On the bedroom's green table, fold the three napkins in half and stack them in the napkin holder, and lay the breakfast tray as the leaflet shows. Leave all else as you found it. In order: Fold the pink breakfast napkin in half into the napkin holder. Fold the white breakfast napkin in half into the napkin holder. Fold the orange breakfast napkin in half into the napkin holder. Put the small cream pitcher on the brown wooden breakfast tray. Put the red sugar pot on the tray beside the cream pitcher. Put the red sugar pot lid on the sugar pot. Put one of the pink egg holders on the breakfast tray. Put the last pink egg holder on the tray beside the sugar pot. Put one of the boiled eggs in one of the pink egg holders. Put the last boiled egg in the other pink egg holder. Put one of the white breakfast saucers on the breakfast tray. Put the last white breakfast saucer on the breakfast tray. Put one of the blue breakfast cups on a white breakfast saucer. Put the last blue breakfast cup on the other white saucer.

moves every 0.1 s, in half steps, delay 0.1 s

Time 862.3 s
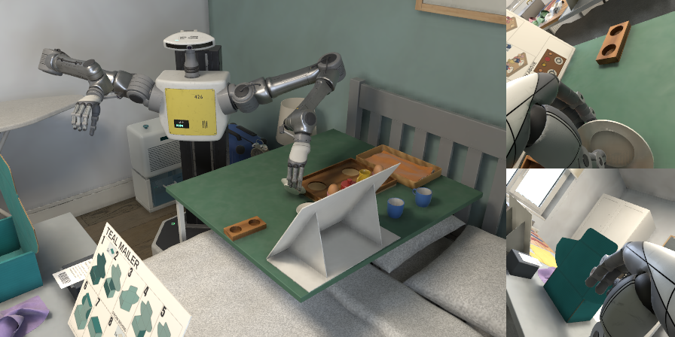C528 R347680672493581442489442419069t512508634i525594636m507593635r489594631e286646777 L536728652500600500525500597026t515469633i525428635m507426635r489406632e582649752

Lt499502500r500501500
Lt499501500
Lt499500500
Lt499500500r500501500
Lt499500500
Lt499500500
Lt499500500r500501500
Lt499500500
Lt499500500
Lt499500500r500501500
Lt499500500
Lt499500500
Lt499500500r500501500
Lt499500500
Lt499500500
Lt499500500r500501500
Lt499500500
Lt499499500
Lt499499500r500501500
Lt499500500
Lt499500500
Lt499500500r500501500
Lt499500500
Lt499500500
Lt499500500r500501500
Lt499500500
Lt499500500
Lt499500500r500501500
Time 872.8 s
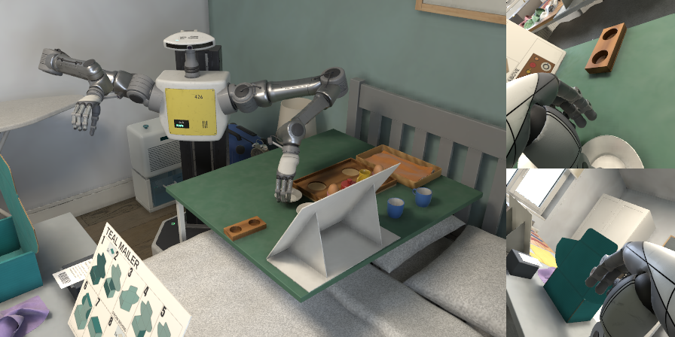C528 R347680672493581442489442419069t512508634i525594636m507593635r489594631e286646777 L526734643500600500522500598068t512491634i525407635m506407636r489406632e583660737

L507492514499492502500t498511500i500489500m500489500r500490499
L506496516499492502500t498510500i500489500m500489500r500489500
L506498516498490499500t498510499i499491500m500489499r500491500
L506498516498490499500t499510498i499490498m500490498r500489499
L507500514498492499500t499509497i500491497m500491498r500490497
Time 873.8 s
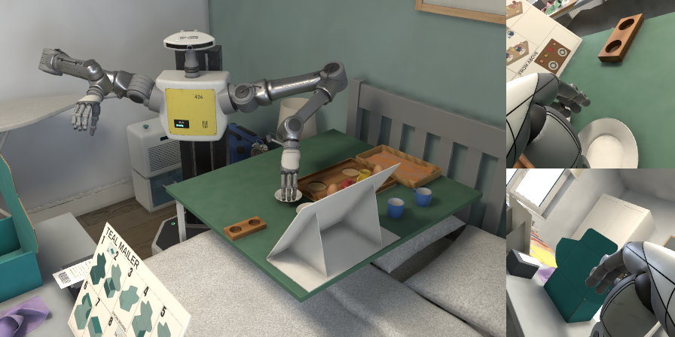C528 R347680672493581442489442419069t512508634i525594636m507593635r489594631e286646777 L529735650500600498507502600104t508514631i525383633m506383633r489382629e583656743

L503508505
L501508504
hold
L499500502
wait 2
L499504502501500502500
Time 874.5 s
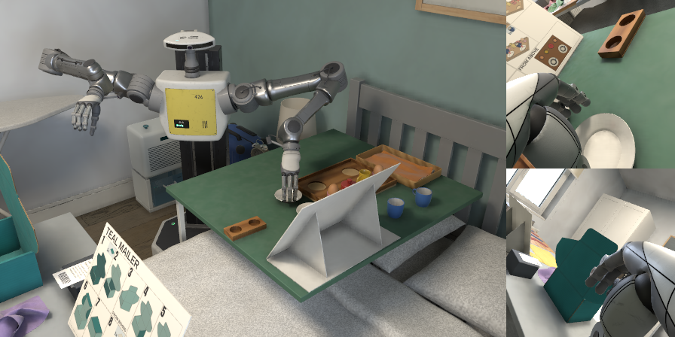C528 R347680672493581442489442419069t512508634i525594636m507593635r489594631e286646777 L530736650500600497506503600104t508514631i525383633m506383633r489382629e583656743

L499512502
L499514502500498500500
L499514502
L499512502
L499508502
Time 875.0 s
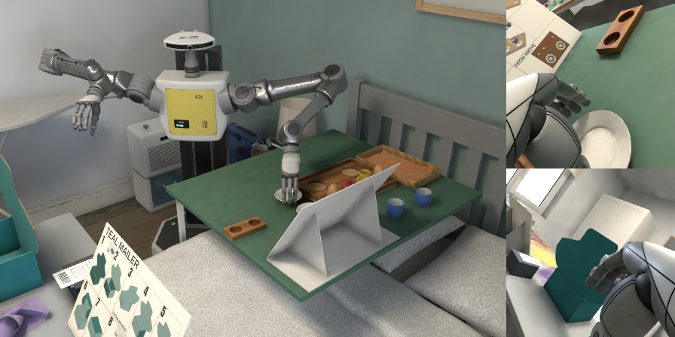C528 R347680672493581442489442419069t512508634i525594636m507593635r489594631e286646777 L529740650500600498505502600104t508514631i525383633m506383633r489382629e584658742

L499506502
hold
hold
hold
Lt500497502i500505502m500503502r500504502
Lt501494503i500508503m500506503r500507502
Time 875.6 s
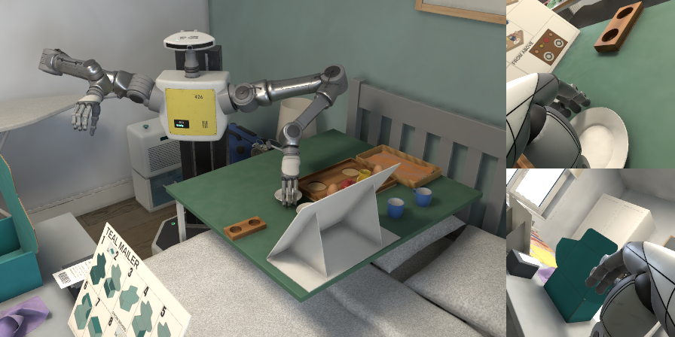C528 R347680672493581442489442419069t512508634i525594636m507593635r489594631e286646777 L529741650500600498505502600104t508514631i525383633m506383633r489383629e584659741

Lt501490502i500510502m500509502r500510502
Lt501494501i500503501m500505501r500504501
Lt500502499i500501500m500505500r500504500
Lt499503500i500503501m501500500r500505500
Lt499497501i499506501m500501500
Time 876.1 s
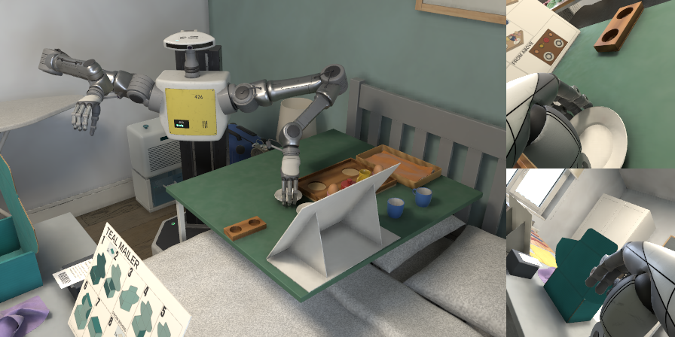C528 R347680672493581442489442419069t512508634i525594636m507593635r489594631e286646777 L529741650500600498505502600101t509509633i525391635m506392635r489393631e584659741

Lt500494501
Lt500492502i500506500m500503500r500503500
Lt500493502i500506500m500504500r500501500
Lt500493502i500507501r500502500
Lt500492502i499505501
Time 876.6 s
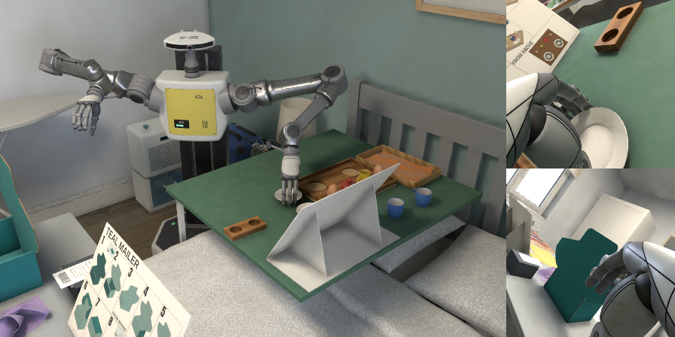C528 R347680672493581442489442419069t512508634i525594636m507593635r489594631e286646777 L529741650500600498505502600098t509509633i525395635m506394635r489396631e584659741

Lt500491502
Lt500492502
Lt500492502
Lt499492502
Lt499492502
Lt499492502
Lt499492502
Lt499493502m500501500
L499502502t499493501
L499500502t499494501
Lt499494501i500504500
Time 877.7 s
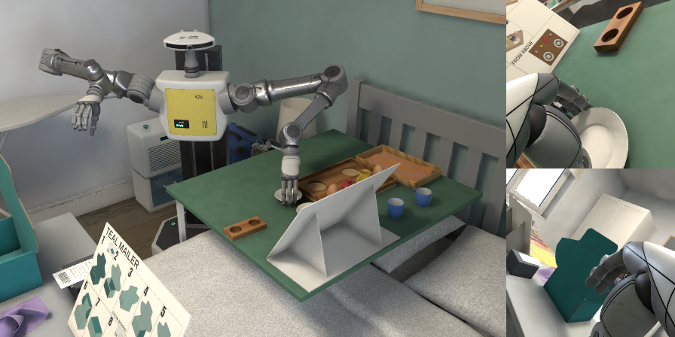C528 R347680672493581442489442419069t512508634i525594636m507593635r489594631e286646777 L529741650500600498505502600098t509509633i525395635m506394635r489396631e584659741

L501496502t499495501
L501492502t499495501
L499490502t499495501
Lt499495501
L500492500t499495501
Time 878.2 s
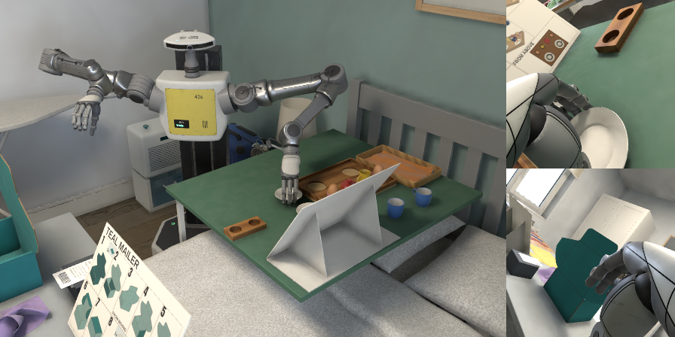C528 R347680672493581442489442419069t512508634i525594636m507593635r489594631e286646777 L529740650500600498505502600097t509509633i525396635m506395635r489396631e584658742

L500492500t499495501
Lt499495501
L499496502t499495501
Lt499495501
Lt499495501
Lt499495501
L499494502t499495501
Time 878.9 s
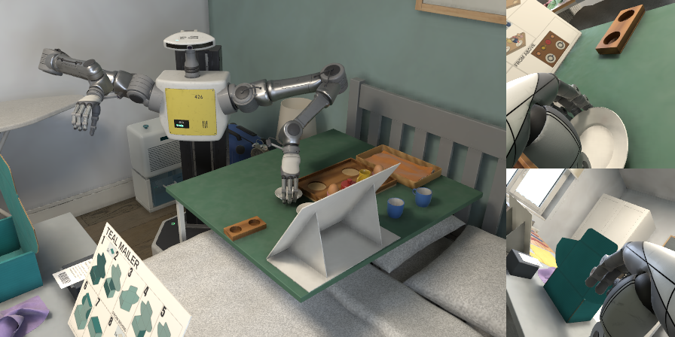C528 R347680672493581442489442419069t512508634i525594636m507593635r489594631e286646777 L530739650500600498505502600097t509509633i525396635m506395635r489397631e584658742

L499490502t498495501
L499480502t498495501
L499470502t498495501
L508464508t498495501
L524466521500502500500t498495501
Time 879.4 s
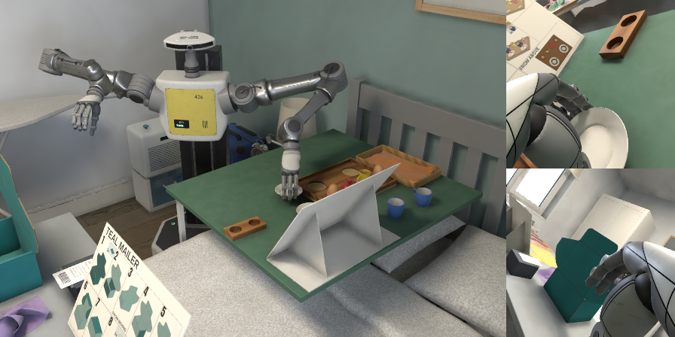C528 R347680671493581442489442419069t512508634i525594636m507593635r489594631e286646777 L530734650500600498505502600098t509509633i525396635m506395635r489397631e583655744

L537474531t498495501
L544486536500502500500t498495501
L548494537500504500500t498495501
L550498538500504500500t498495501
L549498535t498495501i499503501e488472546
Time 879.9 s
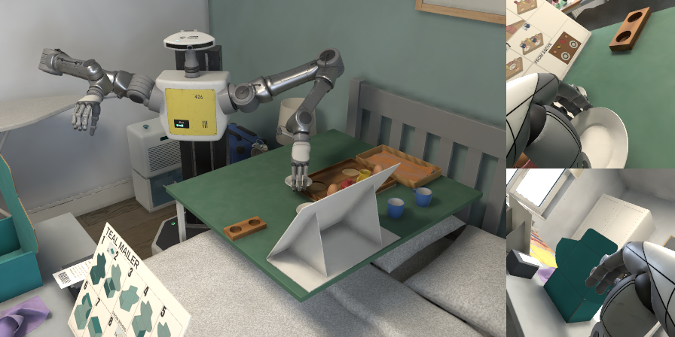C528 R347680672493581442489442419069t512508634i525594636m507593635r489594631e286646777 L542731659500600497508503600098t509509633i525396635m506395635r489397631e580644758

L548498537500502500500t498495501r501501500
L550500538500504500500t498495501
L551500536t498495501
L551502536502502501500t498495501r500501500
L551502534501504498500t498495501
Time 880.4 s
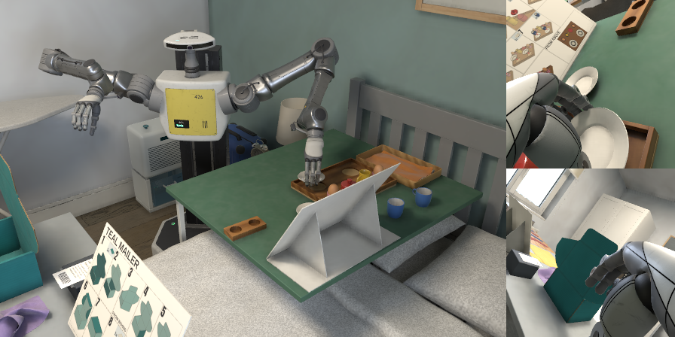C528 R347680672493581442489442419069t512508634i525594636m507593635r489594631e286646777 L555731669499600497510503599098t509509633i525396635m506395635r489397631e576636769

L551502536t498495501
L549500535500502500500t498495501
L549500535502502501500t498495501
L549502534502502501500t498495501
L551502534500502500500t498495501
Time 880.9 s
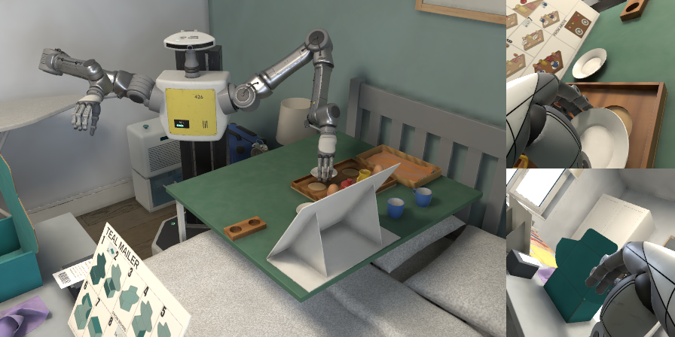C528 R347680672493581442489442419069t512508634i525594636m507593635r489594631e286646776 L569732678499600498513502599098t509509633i525396635m506395635r489397631e569626771

L549502535500504500500t498495501
L550502538t498495501
L551502536501502498500t498495501
L551500534501502498500t498495501i500503501
L549500535500502500500t498495501
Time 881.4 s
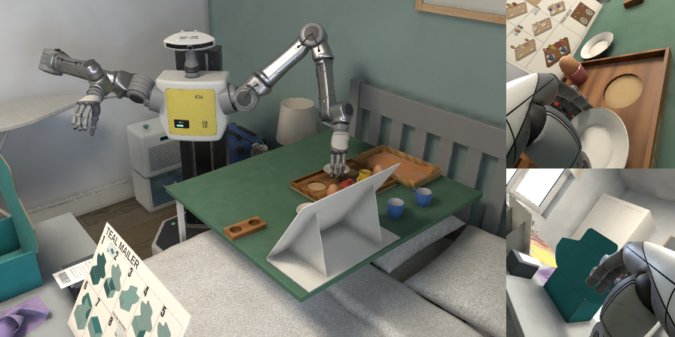C528 R347680672493581442489442419069t512508634i525594636m507593635r489594631e286646776 L583733687500600497516503599098t509509633i525396635m506395635r489397631e563619766

L549502535500502500500t498495501
L551502536500502500500t498495501
L545504533t498495501i500504500
L537506526t498495501
L524506519t498495501
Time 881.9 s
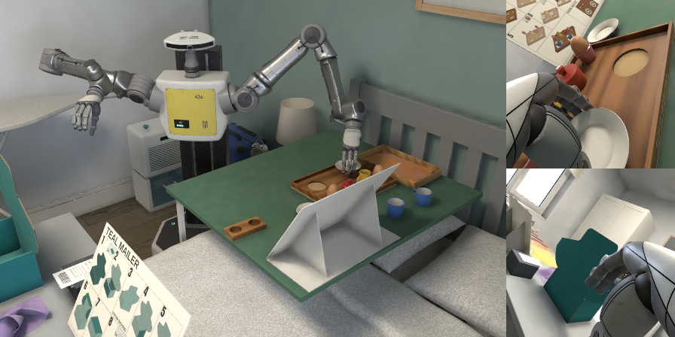C528 R348680672493581442489442419069t512508634i525594636m507593635r489594631e286646777 L595734695499600497517503598098t509509633i525396635m506395635r489397631e564620763

L515504512t498495501
L509502506t499495501
Lt499495501
Lt499495501
L499496504500502500500t499495501
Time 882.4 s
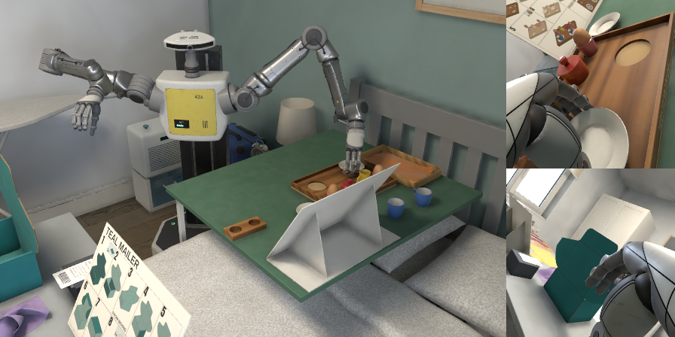C528 R348680672493581442489442419069t512508634i525594636m507593635r489594631e286646776 L597735696499600498517503598098t509509633i525396635m506395635r489397631e565620763

Lt499495501
L499498502t499495501
Lt499495501
L498500501t499495501
L498502501t499495501
L498504501t499495501
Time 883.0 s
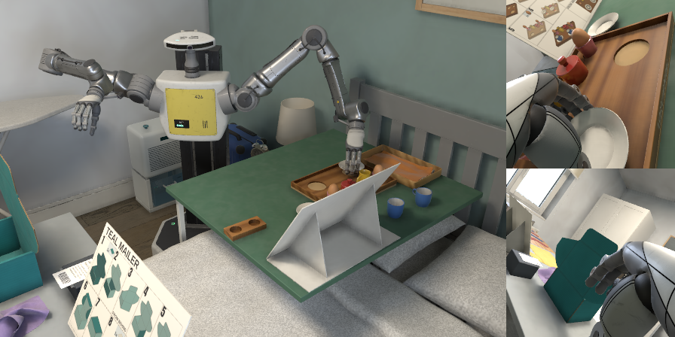C528 R347680672493581442489442419069t512508634i525594636m507593635r489594631e286646776 L597736696499600498518503598098t509509633i525396635m506395635r489397631e565621763

L499504502t499495501
L499504502t499495501
L499504502t499495501
L498504501t499495501
L498502501t499495501
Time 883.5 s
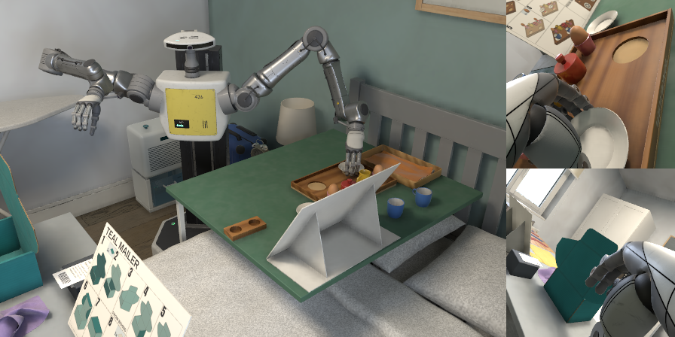C528 R348680672493581442489442419069t512508634i525594636m507593635r489594631e286646776 L597737696499600498518502598097t509509633i525396635m506395635r489397631e566622763

Lt499495501
Lt499495501
Lt499495501
Lt499495501
L499498502t499498501i500501500
Lt500501500i500501500r500500501
Li500499500m500499500r500499500
hold
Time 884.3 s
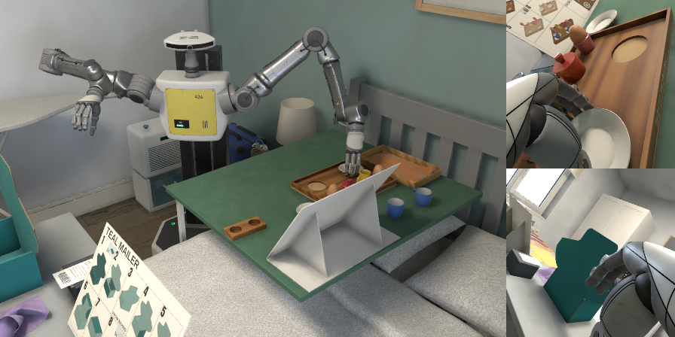C528 R347680672493581442489442419069t512508634i525594636m507593635r489594631e286646776 L597738696499600498518503598099t509510633i526396635m506395635r489396632e566622763

Lt500501500i500498500m500498500r500498499
Lm500498500r500498500
Lt499504498i500496500m500495500r500495500
Lt500503499r500496500
Lt500501500i500497500m500497500
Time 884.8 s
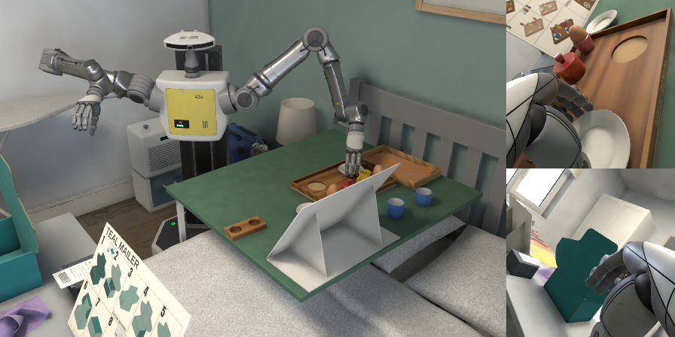C528 R347680672493581442489442419069t512508634i525594636m507593635r489594631e286646776 L597738696499600498518502598104t508513632i526391635m506389635r489391631e566622763

Lt500498501i500497500m500498500r500496500
Lt500500499i499494499m500496499r500493499
Li499496498m500496498
Lt500501499
hold
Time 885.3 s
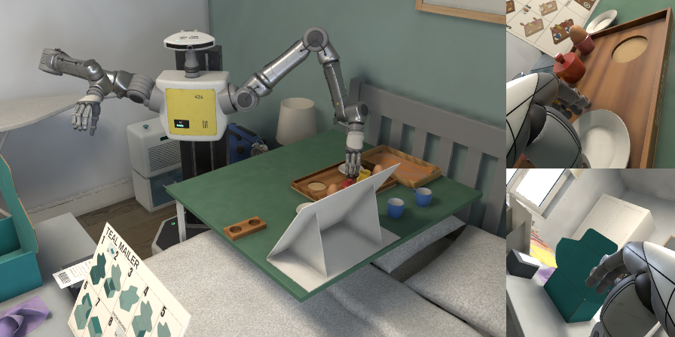C528 R347680672493581442489442419069t512508634i525594636m507593635r489594631e286646776 L597738696499600498518503598104t508513631i525388635m507385634r489384630e566622763

hold
hold
L499492502
L499482502
L499468502
L496456501500498500500t500501499i500494497m500499499r500498499
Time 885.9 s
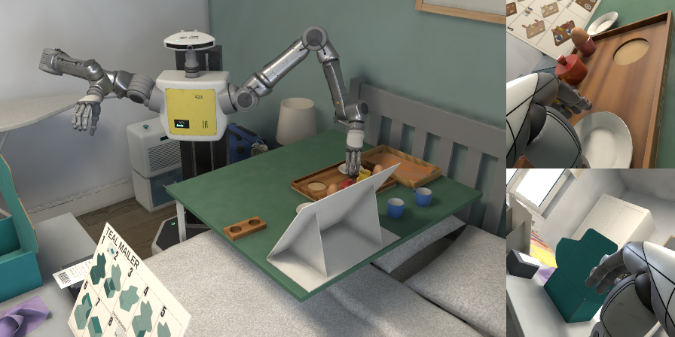C528 R348680672493581442489442419069t512508634i525594636m507593635r489594631e286646776 L597734696499600498518503598104t508513631i524389635m507384633r489384630e564620763

L483442493500494500500t500502499
L473440487500490500500m500499500
L480460491
L492486498
hold
